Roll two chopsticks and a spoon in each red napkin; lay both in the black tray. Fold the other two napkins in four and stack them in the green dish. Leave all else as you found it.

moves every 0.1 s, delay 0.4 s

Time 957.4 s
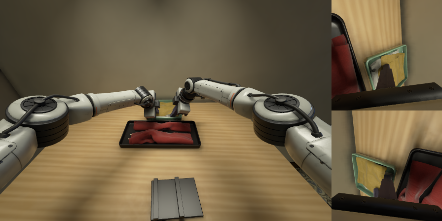C534 R509610396471587539502541409000e557541302 L487610406515574565498434575000e437542301 E500534

R501498499499500500500 L502497499497501500500
R501493498 L502493498497500500500
R501489498 L502490497497500500500
R502487498 L502490496496500500510
R504489499500500501500 L501492495496500500507
R507489499 L502494494496499501508
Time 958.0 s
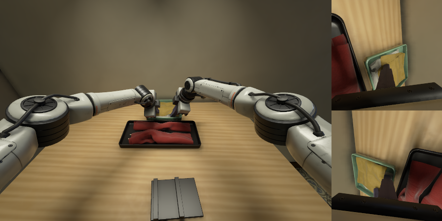C534 R509610395472588538502540409000e558539301 L488609405516576563499436577000e438541301 E500534

R507489499500499501500 L502494494496499502500
R507490499500499502500 L503494494496499501506
R507491499501499502500 L503494494496499501500
R508490499 L503495494496499501503
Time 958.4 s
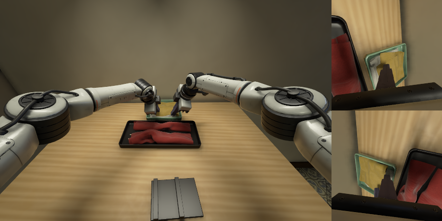C534 R510605395471588538502541409000e561537301 L488605404515579560499440580008e439539301 E500534

R508490499501500501500 L503494494496499501500
R507490499500499502500 L502494494495499502500
R507490499500499502500 L502495494495499502500
R507491500 L503495494496500501503
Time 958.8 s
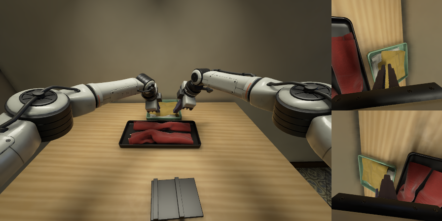C534 R514600394469587539502542409000e568533300 L489602401513583554498445584013e442537301 E500534

R505494500 L502496495
R503497499500500501500 L500498497499499501500
R501499499 L500500499499499501500
L501500500
